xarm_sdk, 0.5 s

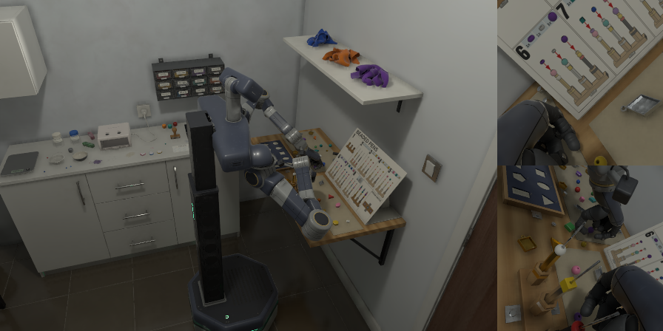R 346 -68 957, 0 0 -100, 64 77 0, 13, tips 18 27 106, 17 66 108, 7 44 73, -10 40 63, -22 39 57. L 493 134 890, 0 0 -100, -98 18 0, 13, tips 18 -27 106, 18 -66 108, 6 -43 74, -10 -40 66, -22 -39 60. Base. Camera -297 -1358 2062, 23 79 -57, 96 -28 0
right.set_servo_cartesian([345.8, -67.8, 956.8, 179.9, 0.2, 140.1])
right.set_gripper_position(117)
right.move_thumb(17.6, 26.9, 106.1)
right.move_index(17.4, 66.3, 108.1)
right.move_middle(6.6, 44.0, 73.3)
right.move_ring(-9.7, 39.9, 63.1)
right.move_little(-21.6, 38.8, 56.8)
left.set_servo_cartesian([492.9, 134.4, 890.1, 179.7, 0.2, -100.3])
left.set_gripper_position(112)
left.move_thumb(17.6, -27.3, 106.3)
left.move_index(17.7, -66.5, 108.1)
left.move_middle(6.4, -43.4, 74.0)
left.move_ring(-9.9, -40.4, 65.6)
left.move_little(-21.7, -39.4, 59.7)
base.move(0.0, 0.0, 0.0)

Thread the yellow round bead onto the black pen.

right.set_servo_cartesian([346.7, -68.4, 975.0, 179.9, 0.2, 140.1])
right.set_gripper_position(73)
right.move_thumb(17.1, 29.4, 105.6)
right.move_index(17.9, 63.3, 106.6)
right.move_middle(6.6, 44.0, 73.5)
right.move_ring(-9.7, 39.9, 65.7)
right.move_little(-20.9, 38.8, 59.2)
left.set_servo_cartesian([493.0, 134.6, 890.0, 179.7, 0.2, -100.3])
left.set_gripper_position(114)
left.move_thumb(17.5, -26.8, 106.3)
left.move_middle(6.4, -43.4, 74.1)
left.move_ring(-10.0, -41.0, 64.8)
left.move_little(-21.6, -39.2, 59.2)
